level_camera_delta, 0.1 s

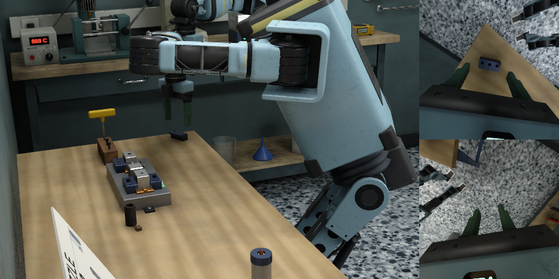R -89 423 1994, 0 100 1, -79 0 61, 39. L -116 522 1754, 0 100 1, 69 1 -73, 82. Base. Camera 587, -1 32 95, 100 4 0

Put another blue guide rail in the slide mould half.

R500500499 L501509502500499500500 B500500500
